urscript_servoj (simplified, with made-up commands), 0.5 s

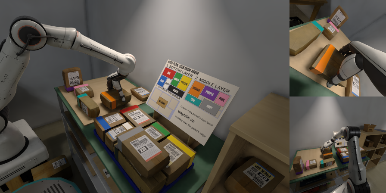R joints 17 28 89 20 79 -143, 661 -38 93, 16 -2 -99, 13 99 0, 132, tips 22 -8 177, 30 147 177, 5 144 178, -18 144 172, -40 143 148. Torso joints 476. Base. Camera 67 -735 625, 68 53 -51, 65 -76 8
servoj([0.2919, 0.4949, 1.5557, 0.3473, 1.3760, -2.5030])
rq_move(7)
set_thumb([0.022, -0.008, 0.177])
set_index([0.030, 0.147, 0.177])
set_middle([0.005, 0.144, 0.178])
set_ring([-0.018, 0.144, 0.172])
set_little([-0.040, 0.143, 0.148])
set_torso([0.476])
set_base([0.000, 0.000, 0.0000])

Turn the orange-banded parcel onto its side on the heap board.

servoj([0.2842, 0.5034, 1.5274, 0.3306, 1.3959, -2.4497])
rq_move(38)
set_thumb([0.020, 0.015, 0.180])
set_index([0.029, 0.135, 0.180])
set_middle([0.005, 0.137, 0.179])
set_ring([-0.018, 0.139, 0.173])
set_little([-0.040, 0.142, 0.149])
